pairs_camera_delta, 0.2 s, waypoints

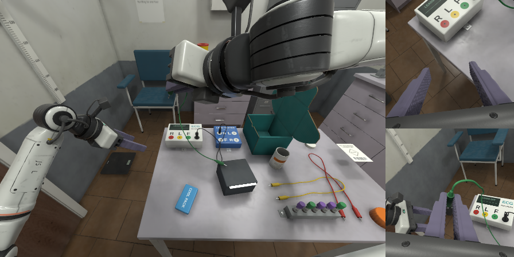R -47 -103 351, -52 -11 84, 84 10 53, 12. L -221 58 551, 38 33 87, 77 41 -49, 70. Base. Camera 553, 0 -76 -65

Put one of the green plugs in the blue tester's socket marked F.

R: position x=+9 y=+36 z=+44 rotation rx=+1.2 ry=-1.6 rz=-3.0 grip=-12 | L: position x=+0 y=+0 z=+0 | base forward=+0 left=+0 turn_left=+0.0
